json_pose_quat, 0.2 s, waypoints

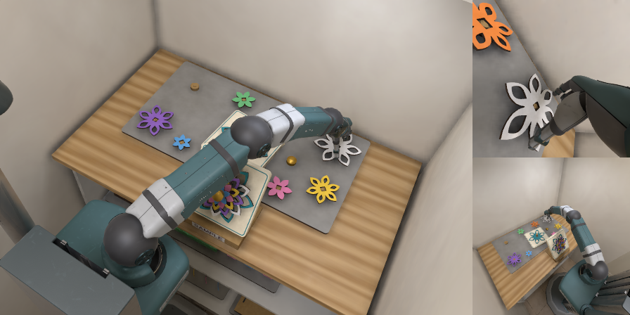R 788 -250 57, 4 -32 -95, 100 7 1, 68, tips 15 -9 124, 16 103 124, 7 43 74. Base. Camera -218 -365 1209, 53 26 -81, 52 -85 7
{"arm": {"position": [0.788, -0.250, 0.057], "rotation": [0.124, 0.672, 0.722, -0.107], "gripper": 0.068, "thumb": [0.015, -0.009, 0.124], "index": [0.016, 0.103, 0.124], "middle": [0.007, 0.043, 0.074]}, "base": [0.000, 0.000, 0.000]}

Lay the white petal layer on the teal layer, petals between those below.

{"arm": {"position": [0.788, -0.250, 0.045], "rotation": [0.124, 0.673, 0.721, -0.108], "gripper": 0.067, "index": [0.016, 0.103, 0.125]}}
